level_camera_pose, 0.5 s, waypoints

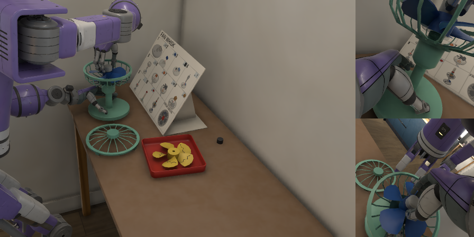R -228 620 1326, -2 100 0, -57 0 -82, 40, tips 15 19 124, 23 74 125, 6 75 126, -10 41 66. L -224 781 1324, 86 49 -9, -21 19 -96, 96, tips 18 6 123, 21 -106 124, 4 -106 125, -13 -107 121. Base. Camera 822, 4 53 85, 100 -7 0
R443655581498600500443500418040t500500500i500500500m500500500r500500500 L444695581586549491479519404096t500500500i500500500m500500500r500500500 B500500500

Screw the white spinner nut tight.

R444655582500600500448500415041t500499500 L444696581586550491479519404096t494501500r498503501
